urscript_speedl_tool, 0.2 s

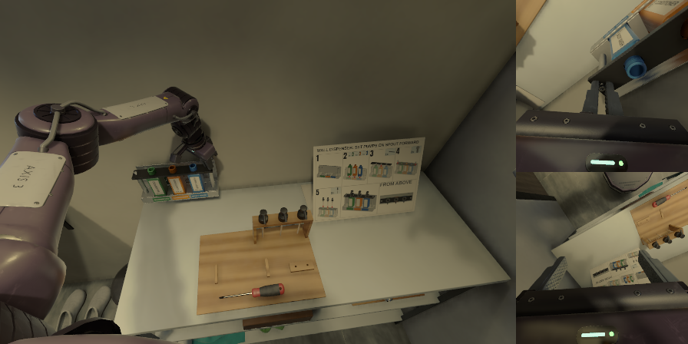R 389 212 180, 0 100 0, -96 0 28, 110. L -179 600 591, 13 98 16, -79 0 61, 9. Base. Head 16 47. Camera 810, 0 73 68, 100 0 0

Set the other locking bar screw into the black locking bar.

speedl(in_tool([0.000, 0.000, 0.000, 0.00, 0.00, 0.00]), a=5) # right
rq_move(0) # right
speedl(in_tool([0.000, 0.000, 0.000, 0.00, 0.00, 0.00]), a=5) # left
rq_move(189) # left
set_base([0.000, 0.000, 0.00])
set_head([0.00, 0.00])
